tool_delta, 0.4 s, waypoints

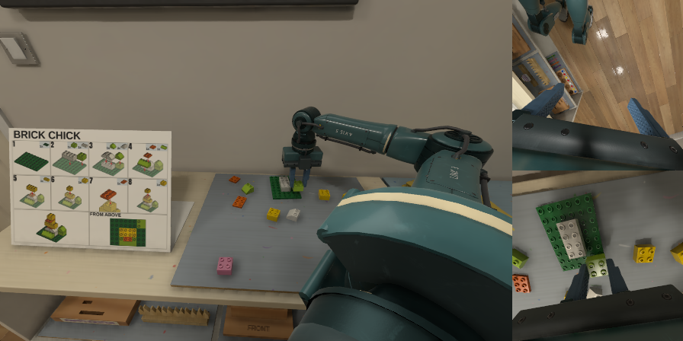R 136 380 529, 0 100 0, 100 0 4, 31. L -392 167 -153, 0 100 0, -66 0 -75, 110. Base. Head -49 32. Camera 444, 0 53 85, 100 0 0

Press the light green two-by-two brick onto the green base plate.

R498500514500500500470 B500500500
